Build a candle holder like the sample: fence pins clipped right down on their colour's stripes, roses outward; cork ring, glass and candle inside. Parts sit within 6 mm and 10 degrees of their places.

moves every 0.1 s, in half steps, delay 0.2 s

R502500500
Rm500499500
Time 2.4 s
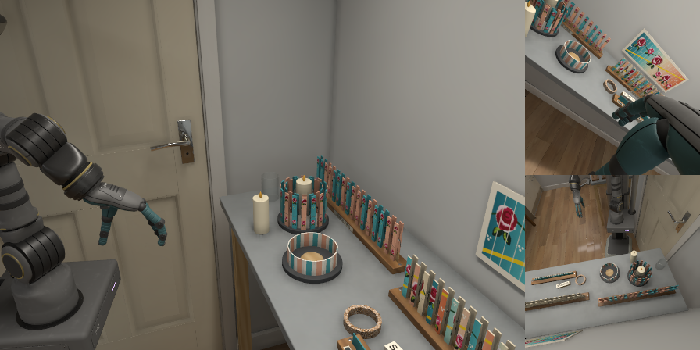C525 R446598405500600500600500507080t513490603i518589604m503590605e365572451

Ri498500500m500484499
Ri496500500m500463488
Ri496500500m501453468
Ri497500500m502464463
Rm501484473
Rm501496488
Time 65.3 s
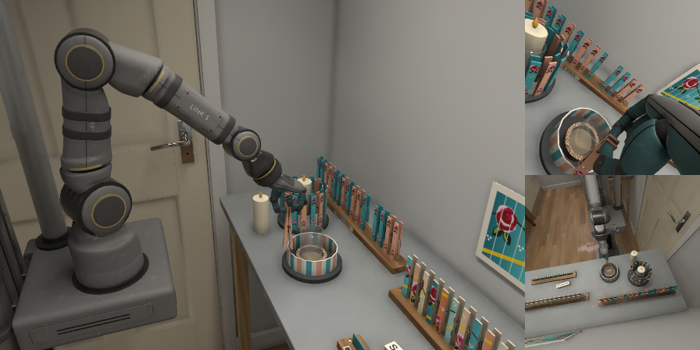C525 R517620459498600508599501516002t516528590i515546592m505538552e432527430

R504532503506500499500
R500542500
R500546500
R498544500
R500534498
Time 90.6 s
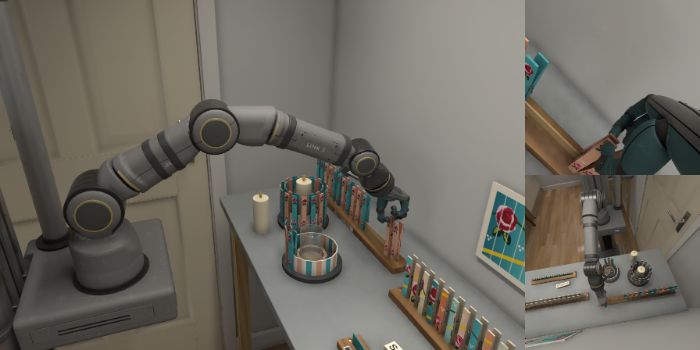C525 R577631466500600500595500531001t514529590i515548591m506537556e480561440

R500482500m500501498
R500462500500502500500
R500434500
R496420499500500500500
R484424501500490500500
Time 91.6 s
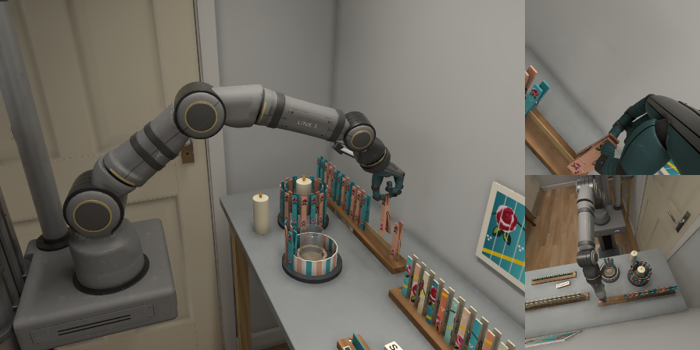C525 R571615465500600500592500540001t514529590i515548591m506538553e474552437

R385478394500458500500
R379488397502458500500
R375504418502458502500
R376518447500460502500
R385532485500464502500
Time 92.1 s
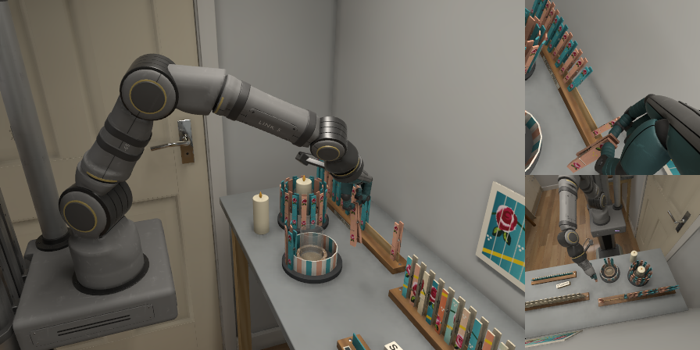C525 R549611447501600500576500565001t514529590i515548591m506538553e459537422

R395540517500468502500
R420538536500478502500
R446530539500486502500
R473518528
R487508514
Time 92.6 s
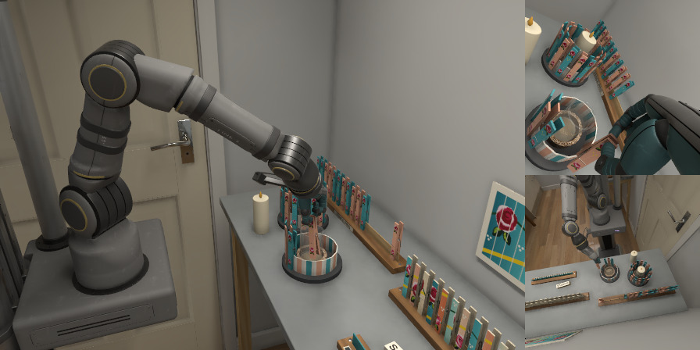C525 R527617446500600499560500580001t514529590i515548591m506538553e447531420

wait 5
R502500500
hold
hold
R498504502505500505500
R491510502508500510500
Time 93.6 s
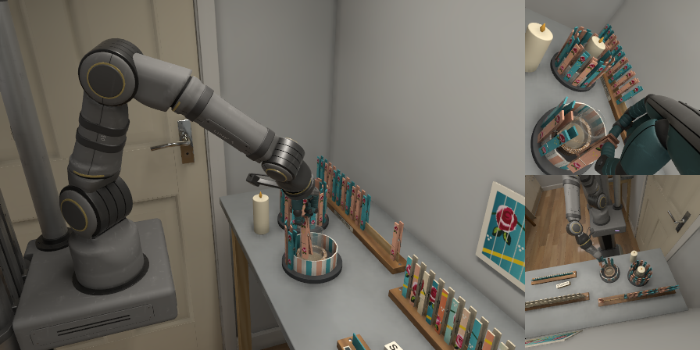C525 R525619449500600500559501581001t514529590i515548591m506538553e445531421

R489522502510500512500
R489534504508500510500
R493542503505500507500e525512494
R495548503
R499546504
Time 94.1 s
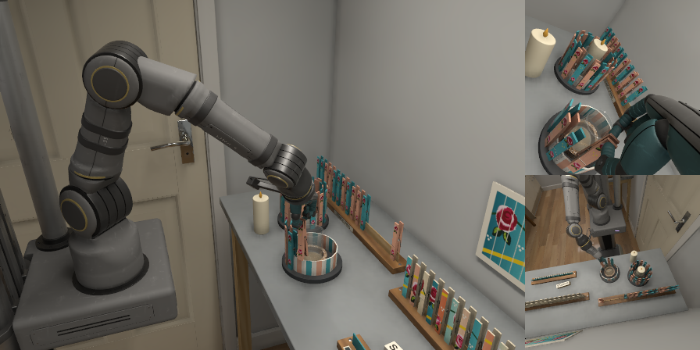C525 R523622449494600504559500581001t514529590i515548591m506538553e448532419

R500540502
R500530500
R500520500
hold
hold
